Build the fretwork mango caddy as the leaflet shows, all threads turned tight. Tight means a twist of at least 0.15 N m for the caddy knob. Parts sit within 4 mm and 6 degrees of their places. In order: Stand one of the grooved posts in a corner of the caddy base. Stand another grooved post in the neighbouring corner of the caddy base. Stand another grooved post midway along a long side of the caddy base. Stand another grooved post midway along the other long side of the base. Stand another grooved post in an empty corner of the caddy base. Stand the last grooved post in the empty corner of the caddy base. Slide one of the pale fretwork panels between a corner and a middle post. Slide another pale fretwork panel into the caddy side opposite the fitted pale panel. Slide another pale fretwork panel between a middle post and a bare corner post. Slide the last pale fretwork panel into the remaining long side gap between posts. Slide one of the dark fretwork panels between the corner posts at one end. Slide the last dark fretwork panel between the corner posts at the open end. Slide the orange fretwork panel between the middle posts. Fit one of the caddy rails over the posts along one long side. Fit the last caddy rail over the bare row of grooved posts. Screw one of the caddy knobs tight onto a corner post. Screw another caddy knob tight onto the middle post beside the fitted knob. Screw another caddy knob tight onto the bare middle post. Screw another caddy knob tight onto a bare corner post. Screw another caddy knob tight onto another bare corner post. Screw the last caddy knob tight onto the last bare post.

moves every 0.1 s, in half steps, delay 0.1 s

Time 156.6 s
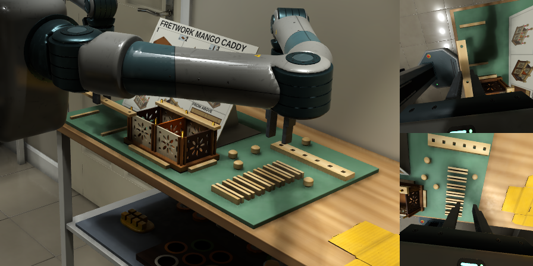C522 R550644610500600500567500426038e545583525 L441652682499600500574500567023e397581751

L610468415
L611476418
L609486422
L603500430
L581516445
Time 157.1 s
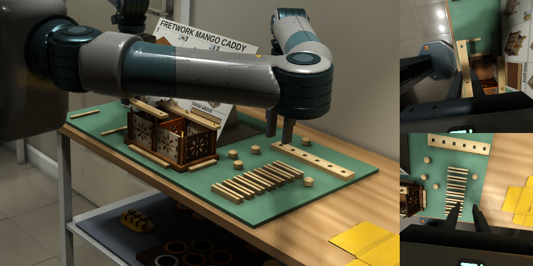C522 R550644610500600500567500426038e545583525 L463647666499600500574501567023e423578738

L556528462
L531526480
hold
hold
hold
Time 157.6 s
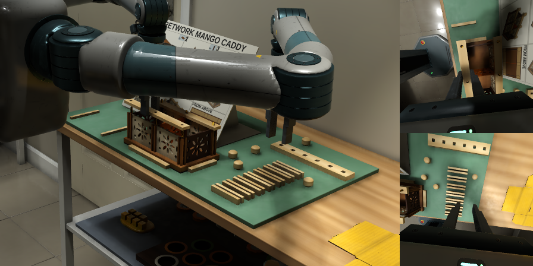C522 R550644610500600500567500426038e545583525 L472651660500600500574500567023e429581733

hold
L498504499500498500500
L498510499
L498516499
L496518498
L496524498
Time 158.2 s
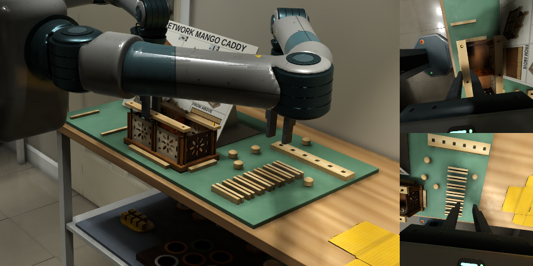C522 R550644610500600500567500426038e545583525 L473653660500600500573500568023e430583733

L496528500
L497524501
hold
hold
hold
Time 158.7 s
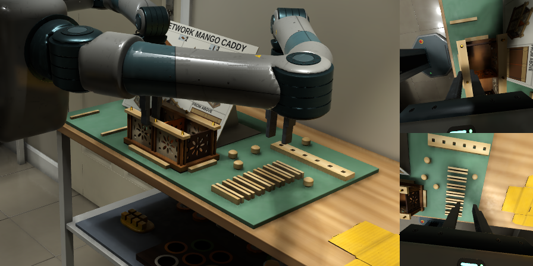C522 R550644610500600500567500426038e545583525 L473658660500600500573500568023e430586733

hold
L498500499500500500513
hold
hold
hold
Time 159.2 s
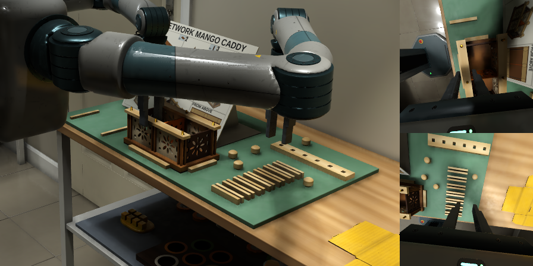C522 R550644610500600500567500426038e545583525 L473658660500600500573500568036e430586733

L496494500
L494474503
L491448509501496498500
L478424529497476494500
L460414554491452491503e414448556
L442424580487430486500
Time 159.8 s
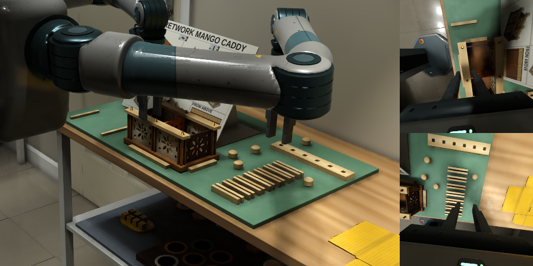C522 R550644610500600500567500426038e545583525 L472652661501600500571500570036e428582734

L431440601483418484500
L424462614481410485500
L423478620477408488500
L423490625474408489500
L427498626471408491500
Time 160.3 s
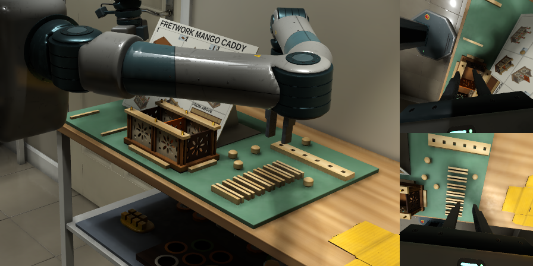C522 R550644610500600500567500426038e545583525 L460641680513599492526504596039e397578751

L430504628470408493503
L432512629467408494500e290538509
L437516632466410496500e300534494
L443520635463410497500e315526482
L451524637461412497500e340526473
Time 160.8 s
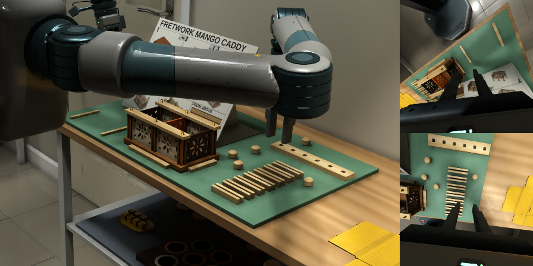C522 R550644610500600500567500426038e545583525 L446642708527595482461528588042e348586756

L459526639458412498500
L467530641457414500500
L475532643453414503500
L486536642451416503500
L498540641450418505500
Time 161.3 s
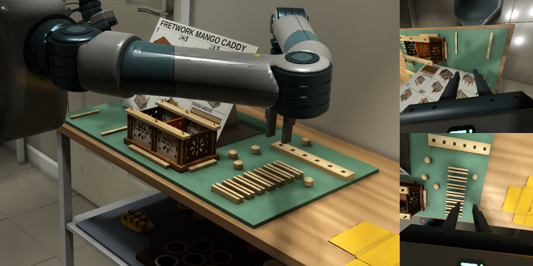C522 R550644610500600500567500426038e545583525 L440647732538589475424546546042e329590751

L513544638447420506500
L529546635446420508500
L549548625443422509500e560528518
L570548616441424510500
L596546598440426511500
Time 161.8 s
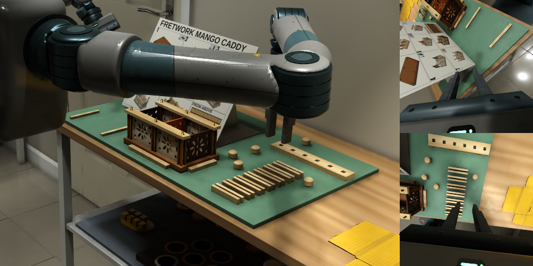C522 R550644610500600500567500426038e545583525 L443656759550580467413546482042e329595751

L617544578437428512500
L632540554433430515500
L644534535433434515500
L650530516443446513500e656540503
L654526504459460510500e657532494
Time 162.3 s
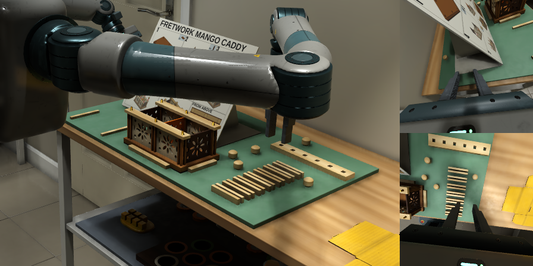C522 R550644610500600500567500426038e545583525 L464665775560569461433518428042e353603755

L650522493477476506500e656526487
L643520487e655526480
L622516483e635518476
L596514480500498500500
L560508484
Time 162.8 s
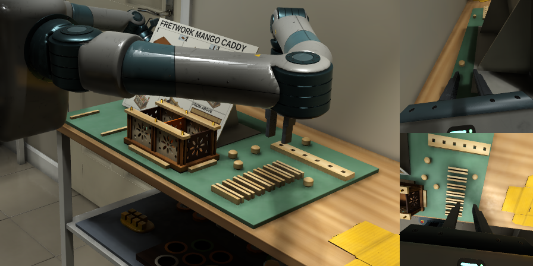C522 R550644610500600500567500426038e545583525 L492670775564565459446500416042e381609753

hold
hold
hold
hold
hold
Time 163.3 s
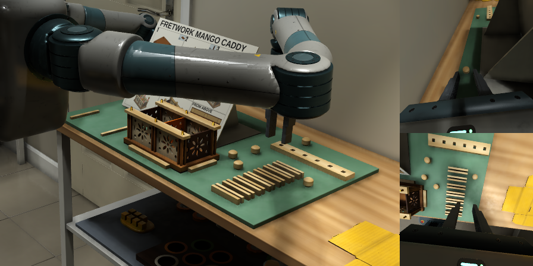C522 R550644610500600500567500426038e545583525 L500671774565565460447500415042e389610751

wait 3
L499496497
hold
hold
L512510490
L524522484
L532530478
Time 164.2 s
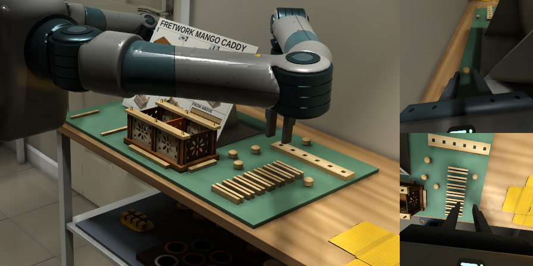C522 R550644610500600500567500426038e545583525 L501672773565565460447500415042e389610751

L529528479
L519518485
hold
hold
L499498497500502500460
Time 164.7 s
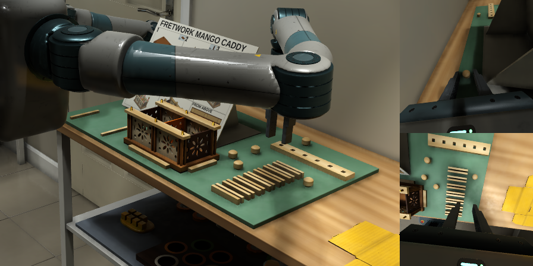C522 R550644610500600500567500426038e545583525 L506676770565565459447500415042e394613749

L497498496500502500460
L498498499500500500463
L498498499
hold
hold
L480482508500502500500
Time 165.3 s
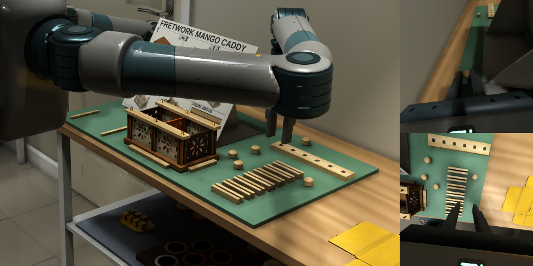C522 R550644610500600500567500426038e545583525 L506676770564565459447500415024e395613748

L459466517500504500500
L428446525500508500500
L401436525500514500500e436464523
L379432520502516501500e417460529
L367432512502520501500e406458525
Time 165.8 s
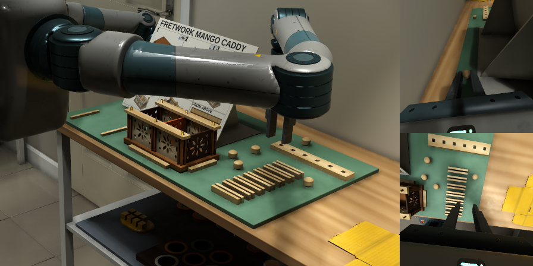C522 R550644610500600500567500426038e545583525 L495669774563565457443500418024e388609751

L361436502501520503500e397460520
L357440493499520502500
L357440484499520502500
L357442475499522502500
L360442460499522502500
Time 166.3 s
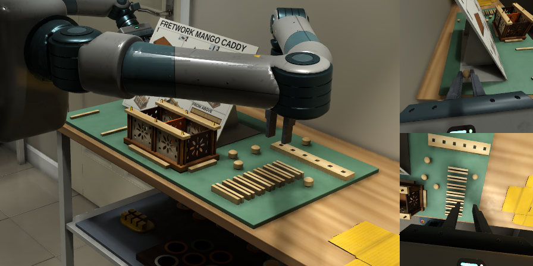C522 R550644610500600500567500426038e545583525 L468657774556566450433501425024e365602756

L369442445499522502500e389470491
L386446420499520502500e391470488
L411450394500520500500e403470487
L447460373500522500500
L481470359499522502500
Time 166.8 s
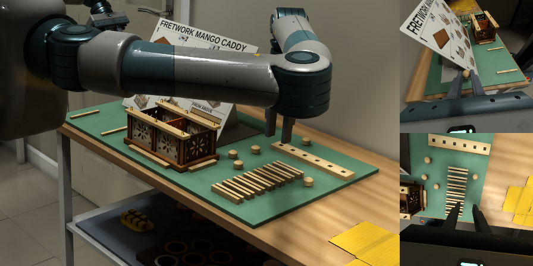C522 R550644610500600500567500426038e545583525 L446647761549567444424501435024e342595754

L515478354497522501500
L539488353497520501500
L555494357498520499500
L565498360498520499500
L571502365498520499500e581504513
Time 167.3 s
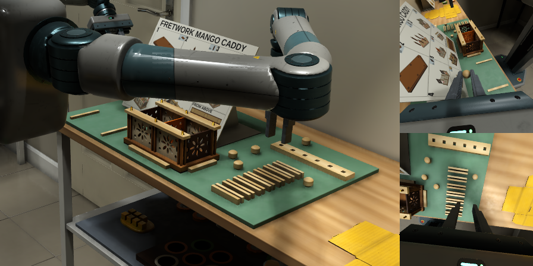C522 R550644610500600500567500426038e545584525 L450644734540567437416500446024e340594754

L576504368498520499500
L580506373498520499500
L583510376498518499500
L585512382497518496500
L581512389496518498500
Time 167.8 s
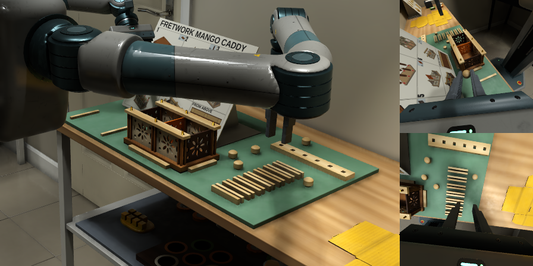C522 R550644610500600500567500426038e545583525 L466645709531566432409499458024e357596756

L569512407497518496500e607516493
L553510426496518498500
L531506453
hold
hold
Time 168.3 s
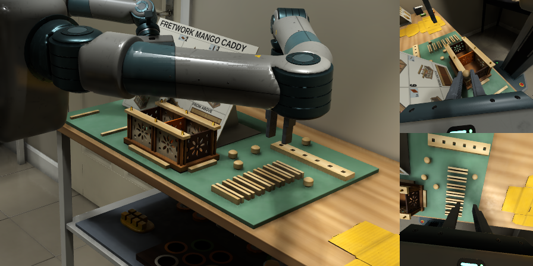C522 R550644610500600500567500426038e545583525 L478648693524564427405499469024e377599755

hold
hold
hold
L500504500
L499512502
L499518502
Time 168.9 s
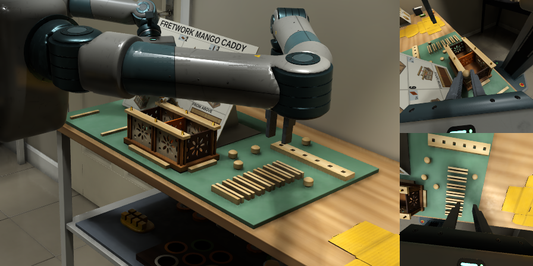C522 R550644610500600500567500426038e545583525 L478648692524564427405500469024e378600755

L499520502501500498500
hold
L498508499
hold
hold
L498502499502500501510
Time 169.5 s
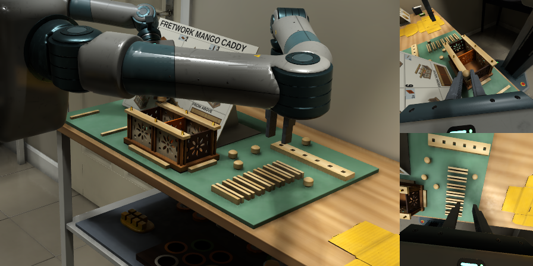C522 R550644610500600500567500426038e545583525 L478651693524564427405500469024e378601755

hold
L498500499
hold
L496496500504500500500
L496498498528500508500
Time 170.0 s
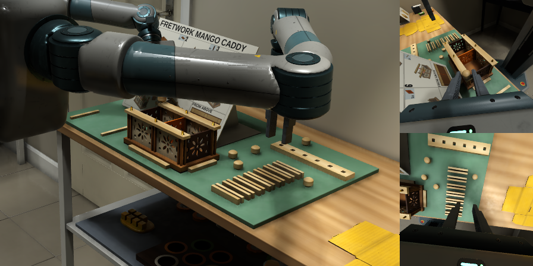C522 R550644610500600500567500426038e545583525 L478651693523565427405500469034e378601755

L499498497554500517500
L500500496575500526500
L501502498583500528500
L499504502581500527500e620372461
L498504504576500524500
